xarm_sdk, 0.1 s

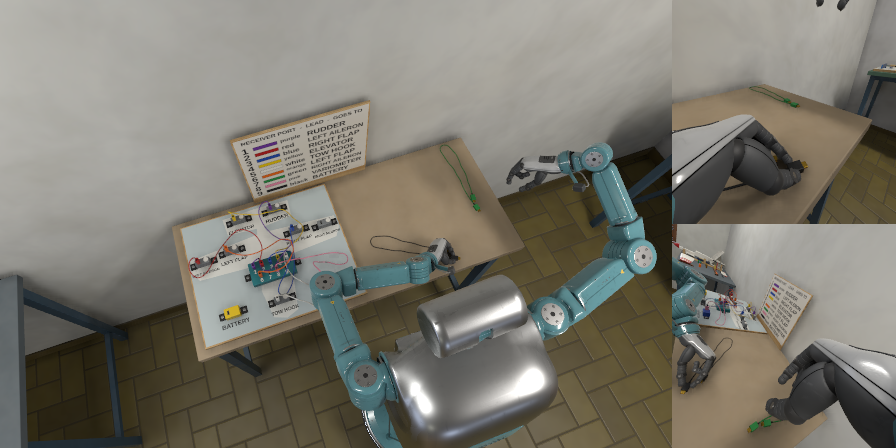R 474 -389 242, -4 31 -95, 75 64 18, 15, tips 15 26 124, 15 68 126, 7 44 74. L 390 -192 13, -25 -60 -76, -92 39 -1, 3, tips 17 -33 124, 16 -58 126, 6 -44 67. Base. Camera 23 322 1356, 41 -12 -90, -33 -95 -2
right.set_servo_cartesian([474.0, -388.6, 242.5, 169.4, -14.8, 133.2])
right.set_gripper_position(129)
right.move_thumb(15.3, 26.2, 124.2)
right.move_index(15.5, 67.8, 125.6)
right.move_middle(6.5, 43.9, 74.2)
left.set_servo_cartesian([389.9, -191.7, 13.2, -179.5, -40.2, -113.5])
left.set_gripper_position(30)
left.move_thumb(17.0, -32.8, 124.3)
left.move_index(16.3, -58.3, 125.6)
left.move_middle(6.0, -44.2, 67.2)
base.move(0.0, 0.0, 0.0)

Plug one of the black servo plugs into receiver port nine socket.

right.set_servo_cartesian([474.4, -389.0, 242.1, 169.4, -14.8, 133.2])
right.set_gripper_position(133)
right.move_thumb(15.3, 25.4, 124.8)
right.move_index(15.4, 68.0, 125.6)
right.move_middle(6.5, 43.8, 74.2)
left.set_servo_cartesian([389.4, -191.7, 10.1, -180.1, -39.9, -113.2])
left.set_gripper_position(0)
left.move_thumb(16.7, -45.6, 120.2)
left.move_index(17.7, -46.6, 121.6)
left.move_middle(6.0, -44.2, 64.2)
